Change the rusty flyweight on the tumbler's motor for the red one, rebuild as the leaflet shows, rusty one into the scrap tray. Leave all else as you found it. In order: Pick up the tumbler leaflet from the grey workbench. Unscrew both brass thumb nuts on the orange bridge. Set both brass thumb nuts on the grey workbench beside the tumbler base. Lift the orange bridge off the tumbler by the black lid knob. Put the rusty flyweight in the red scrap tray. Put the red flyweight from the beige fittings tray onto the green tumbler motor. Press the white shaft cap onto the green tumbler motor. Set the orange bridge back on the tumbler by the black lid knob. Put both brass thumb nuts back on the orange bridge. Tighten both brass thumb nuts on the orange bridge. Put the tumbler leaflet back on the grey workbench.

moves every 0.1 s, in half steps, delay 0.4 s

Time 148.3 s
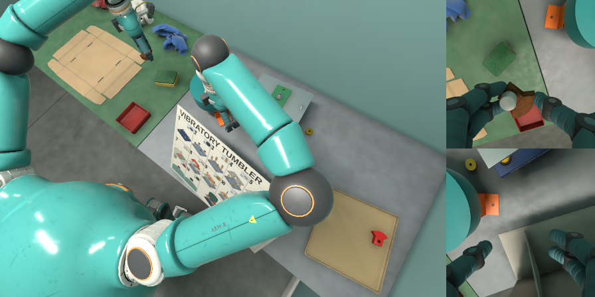C570 R488634322500600500550500414070t500456646i512543647m488542647e521583256 L425625381500600500548500412028t500523644i512476647m488479646e362582343

R513500488500508500500 L495504495
R530500474500520498500 L487510489500502500500
R556498454500538498500 L479516481500504500500
R577496439500554498500 L470522473500506500500
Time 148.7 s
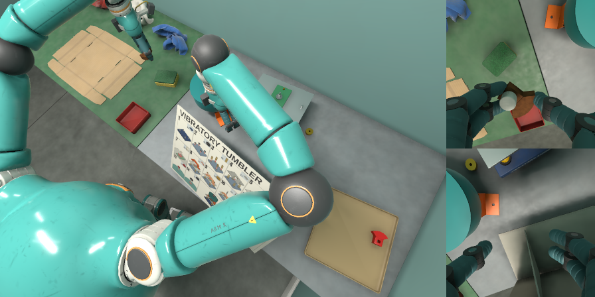C570 R487634322500600500550500414070t500456646i512543647m488542647e521583256 L425625381500600500548500412028t500523644i512476647m488479646e362582343

R587498430499564496500 L460526465500510500500
R587498430501568496500 L453528461498512500500
R580498434501570496500 L450528457498512500500
R579500436499572496500 L447526456500514500500
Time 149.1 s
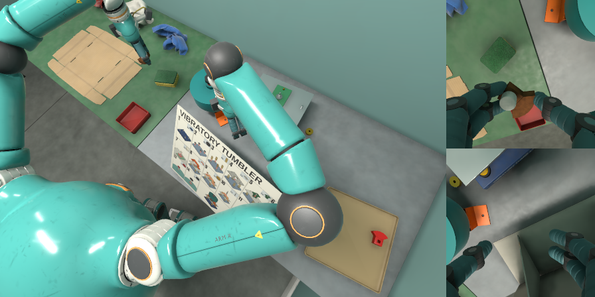C570 R496634315501600499532499405070t500456646i512543647m488542647e524585249 L421628378500600500546500411028t500523644i512476647m488479646e357582344

R575500439499572494500 L447524454500516500500
R575500439500572494500 L445526454498516500500e434504494
R572502442502570493500 L447528456498516500500e440502491
R570504445503570495500 L449528455498516500500
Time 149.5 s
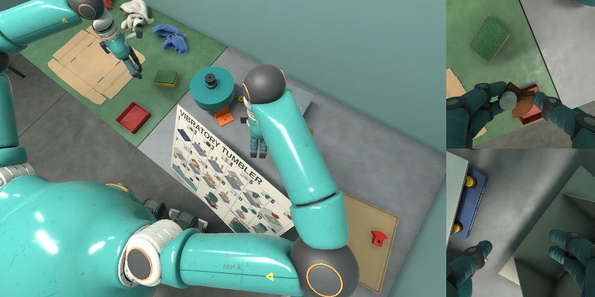C570 R514633300503600499481500402070t500456646i512543647m488542647e528591231 L411634369500600500538500408028t500523644i512476647m488479646e342582346

R568504445503570495500 L450534457498516500500t500461478i500539479
R567504446502572493500 L453540461500516500500
R565506448502570493500 L458548465500516500500
R565508448503570495500 L466554472498514500500
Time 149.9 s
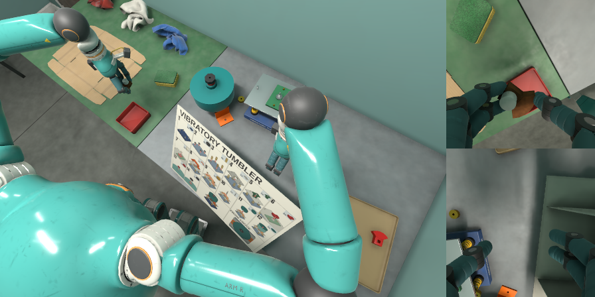C570 R531634287505600498433502426070t500456646i512543647m488542647e529596218 L400640359500600500527500404028t500523644i512476647m488479646e328583344

R567510448505570495500 L476556479499510502500
R565510448504570493500e493516471 L486554487500508502500e490514502
R563512449504572493500e494516475 L494546493e497510503
R564514451504572493500 L498536499
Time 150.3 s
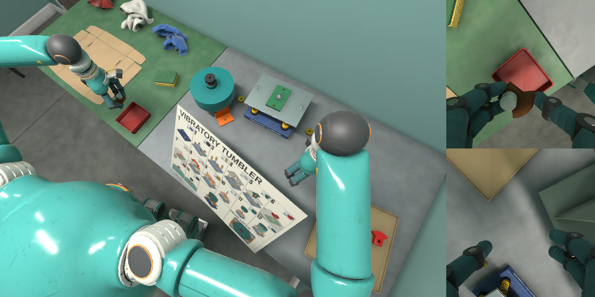C570 R545635275508600497405506470070t500456646i512543647m488542647e527600208 L390649351501600500515500401028t500523644i512476647m488479646e317586343

R562516451504570493500 L500526500
R562516451506570492500 L500520500
R560518452508570492500 L500510500
R560520452508570492500 L500502500
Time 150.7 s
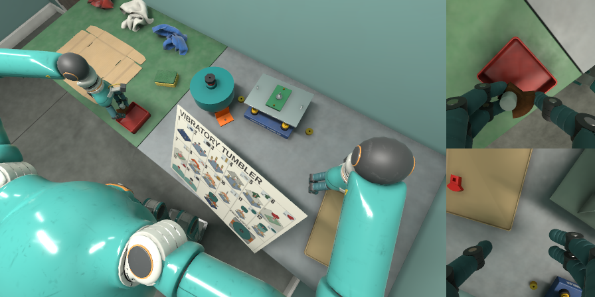C570 R559637263510599496403510524070t500456646i512543647m488542647e525603202 L387660349500600500510501401028t500523644i512476647m488479646e314590343

R558524452508570492500
R558528454508570492500
R557532456508570492500
R553534457508570492500
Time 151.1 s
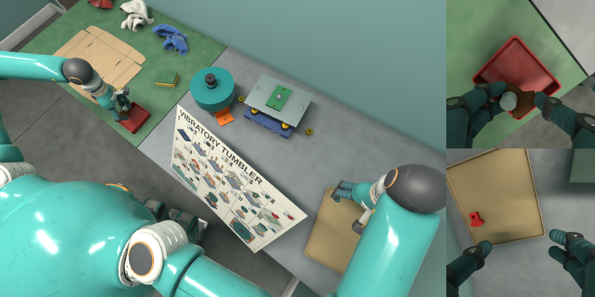C570 R572641253512599495429512570070t500456646i512543646m488542647e524603198 L387664349500600500510500401028t500523644i512476647m488479646e314592344

R550540460508570492500e502508501
R546546463510568491500
R540554469510566491500
R529558476509562494500
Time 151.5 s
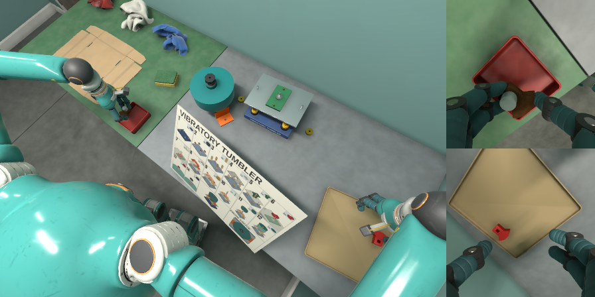C570 R585648242514599493475510596070t500456646i512543647m488542647e523603196 L387664349500600500510500401028t500523644i512476647m488479646e314592344

R515552488507544494500
R505540497505522497500
R500522498501508498500
hold
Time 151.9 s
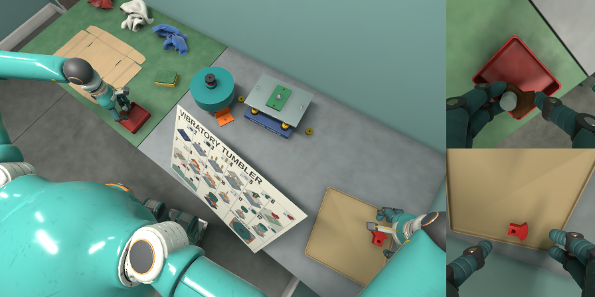C570 R594658235516598492526503597070t500456646i512543647m488542647e523604197 L387664349500600500510500401028t500523644i512476647m488479646e314592344

R500500500500500500500
hold
hold
hold
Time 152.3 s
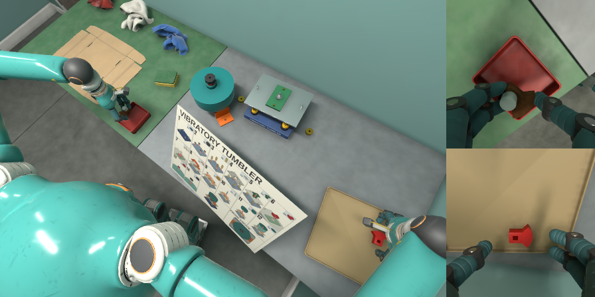C570 R595665234518598492541500591070t500456646i512543647m488542647e523604197 L387664349500600500510500401028t500523644i512476647m488479646e314592344

hold
R509500496500504500500e503506505
R518502491500508500500
R522504490500510500500
R521504493500510500500
R514502497
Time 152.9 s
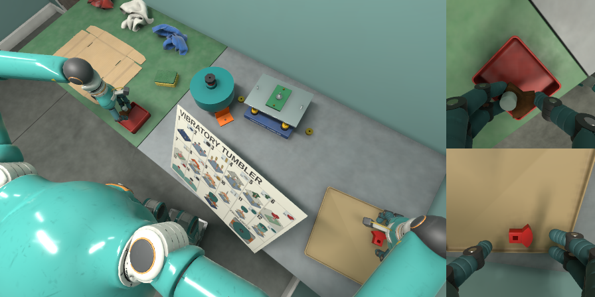C570 R596665234517598492541500591070t500456646i512543647m488542647e523604197 L387664349500600500510500401028t500523644i512476647m488479646e314592344

R505500497
hold
hold
R500516500t500504500i500496500m500496500 L502518500498506499500
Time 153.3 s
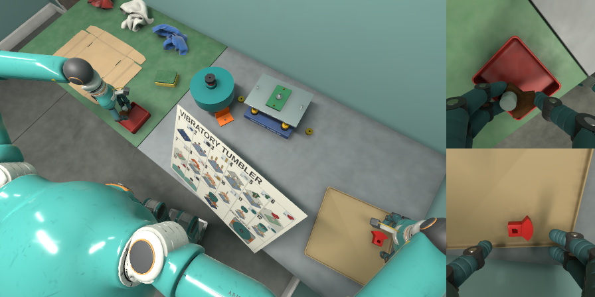C570 R600666232517598491547500588070t500456646i512543647m488542647e525604201 L387664349500600500510500401028t500523644i512476647m488479646e314592344

R500534500t500505500i500495500m500495500 L506536499498510499500
R500540500500502500500i500495500m500495500 L506540499500508500500
R500538500t500505500i500495500m500495500 L504534499
R500532500t500505500i500495500m500495500 L501530498500502500500
